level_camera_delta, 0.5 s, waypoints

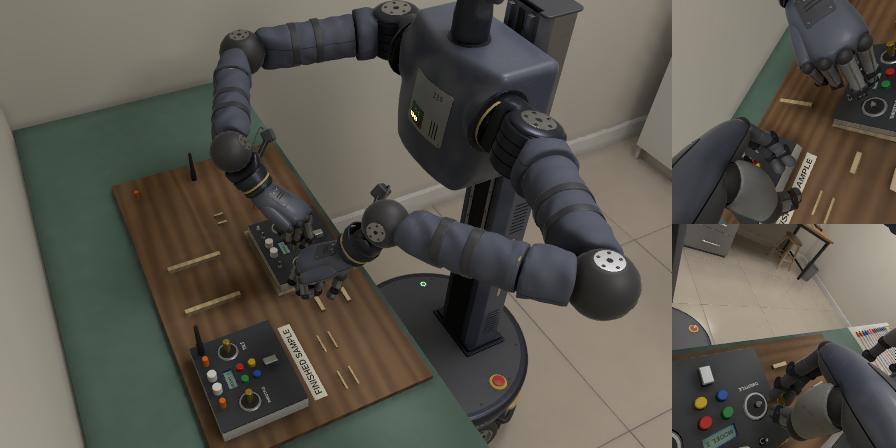R -71 914 902, 5 100 -2, 91 -5 -41, 2, tips 15 37 124, 24 53 125, 6 55 125, -10 42 56, -22 42 51. L -21 881 746, 0 100 0, 98 0 -18, 23, tips 15 -28 125, 23 -66 126, 7 -66 125, -10 -40 66, -22 -39 60. Base. Camera 1018, 1 69 72, 100 -1 0

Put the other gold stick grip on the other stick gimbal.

R508508500500489500498t501511496i499495498m500494498r500500500l500500501 L499498500501500500501t500500500i500499500m500499500r500500499l500500500 B500500500
